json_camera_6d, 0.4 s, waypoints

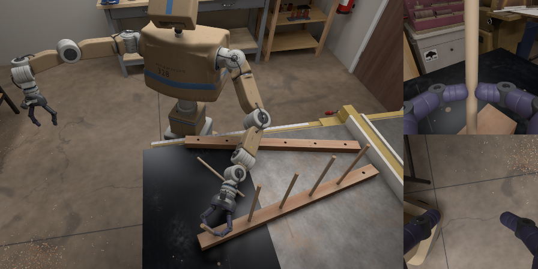R -729 -53 1190, 9 84 53, -99 4 11, 65, tips 0 -41 146, 0 41 147. L 36 346 870, -38 82 -42, -92 -29 28, 4, tips 0 12 129, 0 -9 129. Base. Camera 987, -2 -66 -75
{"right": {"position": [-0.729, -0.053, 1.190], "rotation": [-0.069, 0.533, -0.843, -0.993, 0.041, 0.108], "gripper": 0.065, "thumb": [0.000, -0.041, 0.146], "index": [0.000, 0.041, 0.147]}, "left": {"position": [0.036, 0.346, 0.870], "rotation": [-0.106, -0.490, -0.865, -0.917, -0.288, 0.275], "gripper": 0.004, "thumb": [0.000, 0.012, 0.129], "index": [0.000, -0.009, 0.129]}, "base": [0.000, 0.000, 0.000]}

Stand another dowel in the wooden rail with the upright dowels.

{"right": {"position": [-0.730, -0.053, 1.190], "rotation": [-0.069, 0.534, -0.843, -0.993, 0.040, 0.107], "gripper": 0.067, "thumb": [0.000, -0.042, 0.146], "index": [0.000, 0.042, 0.147]}, "left": {"position": [0.042, 0.333, 0.878], "rotation": [-0.018, -0.652, -0.758, -0.917, -0.292, 0.273], "gripper": 0.000, "thumb": [0.000, -0.005, 0.118], "index": [0.000, 0.018, 0.106]}, "base": [0.000, 0.000, 0.001]}
